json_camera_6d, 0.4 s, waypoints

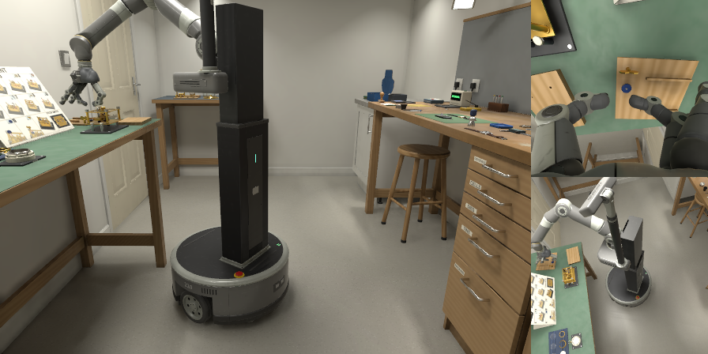R -846 -345 1656, -2 96 29, -98 -8 17, 30, tips 0 -28 158, 30 125 157, 0 25 160, -30 125 157. Base. Camera 1130, 0 -96 -30
{"arm": {"position": [-0.846, -0.345, 1.656], "rotation": [-0.187, 0.285, -0.940, -0.982, -0.077, 0.172], "gripper": 0.030, "thumb": [0.000, -0.028, 0.158], "index": [0.030, 0.125, 0.157], "middle": [0.000, 0.025, 0.160], "ring": [-0.030, 0.125, 0.157]}, "base": [0.000, 0.000, 0.000]}

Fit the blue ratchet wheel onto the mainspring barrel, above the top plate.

{"arm": {"position": [-0.865, -0.325, 1.683], "rotation": [-0.089, 0.298, -0.950, -0.995, -0.061, 0.074], "gripper": 0.030, "thumb": [0.000, -0.028, 0.158], "index": [0.030, 0.124, 0.157], "middle": [0.000, 0.025, 0.160], "ring": [-0.030, 0.125, 0.157]}, "base": [0.000, 0.000, 0.000]}
